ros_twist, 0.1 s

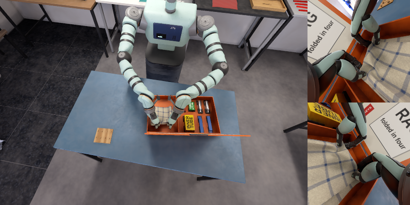R 675 20 29, 2 1 -100, 82 57 2, 6, tips 14 31 104, 18 50 105, 4 48 105. L 661 110 30, 2 -1 -100, -96 29 -2, 6, tips 12 -28 104, 17 -46 105, 3 -47 105. Base. Camera 1000 49 879, -49 -7 -87, -17 99 2

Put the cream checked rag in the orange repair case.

right_twist: {linear: {x: 0.000, y: 0.000, z: 0.000}, angular: {x: 0.00, y: 0.00, z: 0.00}}
right_gripper: {position: 0.023}
right_thumb: {thumb_x: 0.000, thumb_y: 0.000, thumb_z: 0.000}
right_index: {index_x: 0.000, index_y: 0.000, index_z: 0.000}
right_middle: {middle_x: 0.000, middle_y: 0.000, middle_z: 0.000}
left_twist: {linear: {x: 0.000, y: 0.000, z: 0.000}, angular: {x: 0.00, y: 0.00, z: 0.00}}
left_gripper: {position: 0.023}
left_thumb: {thumb_x: 0.000, thumb_y: 0.000, thumb_z: 0.000}
left_index: {index_x: 0.000, index_y: 0.000, index_z: 0.000}
left_middle: {middle_x: -0.009, middle_y: -0.017, middle_z: 0.009}
cmd_vel: {linear: {x: 0.000, y: 0.000}, angular: {z: 0.00}}
